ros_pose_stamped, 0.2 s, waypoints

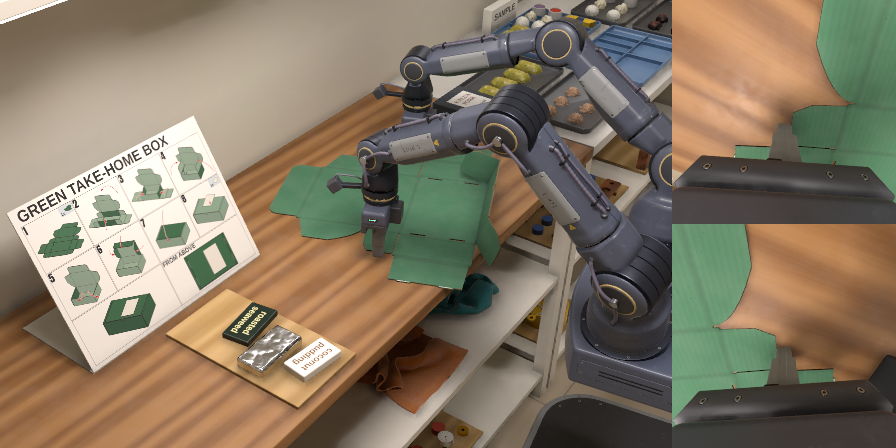R 634 -217 13, 0 0 -100, 23 -97 0, 0. L 545 167 14, 0 0 -100, 23 -97 0, 0. Base. Camera -60 1496 1065, 39 -73 -56, -89 -46 -1
right_pose: {position: {x: 0.6336, y: -0.2175, z: 0.0130}, orientation: {x: 0.994, y: 0.114, z: -0.001, w: 0.002}}
right_gripper: {position: 0.0000}
left_pose: {position: {x: 0.5446, y: 0.1667, z: 0.0139}, orientation: {x: -0.993, y: -0.117, z: 0.001, w: 0.000}}
left_gripper: {position: 0.0000}
base: {forward: 0.0000, left: 0.0000, turn_left: 0.000}

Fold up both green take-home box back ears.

right_pose: {position: {x: 0.6321, y: -0.2128, z: 0.0150}, orientation: {x: 0.993, y: 0.114, z: -0.001, w: 0.002}}
right_gripper: {position: 0.0004}
left_pose: {position: {x: 0.5453, y: 0.1616, z: 0.0153}, orientation: {x: -0.993, y: -0.116, z: 0.001, w: 0.000}}
left_gripper: {position: 0.0001}
